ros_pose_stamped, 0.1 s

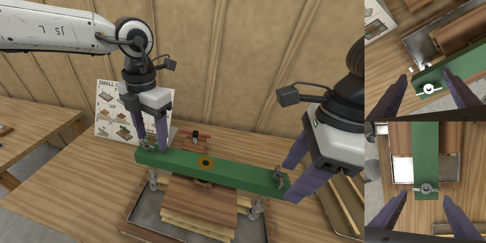R 336 -241 995, 0 0 -100, 90 -44 0, 75. L 456 87 996, 0 -1 -100, -59 -81 1, 75. Base. Head 0 38. Camera 156 0 1298, 79 0 -62, 0 -100 0
right_pose: {position: {x: 0.3360, y: -0.2407, z: 0.9951}, orientation: {x: -0.847, y: -0.531, z: -0.001, w: 0.000}}
right_gripper: {position: 0.0751}
left_pose: {position: {x: 0.4560, y: 0.0874, z: 0.9957}, orientation: {x: 0.950, y: -0.311, z: 0.000, w: 0.004}}
left_gripper: {position: 0.0752}
base: {forward: 0.0000, left: 0.0000, turn_left: 0.000}
head: {pan: 0.002, tilt: 0.663}

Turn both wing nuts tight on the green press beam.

right_pose: {position: {x: 0.3380, y: -0.2347, z: 0.9951}, orientation: {x: -0.836, y: -0.549, z: -0.001, w: 0.000}}
left_pose: {position: {x: 0.4500, y: 0.0914, z: 0.9957}, orientation: {x: 0.959, y: -0.282, z: 0.000, w: 0.004}}
base: {forward: 0.0001, left: 0.0000, turn_left: 0.000}
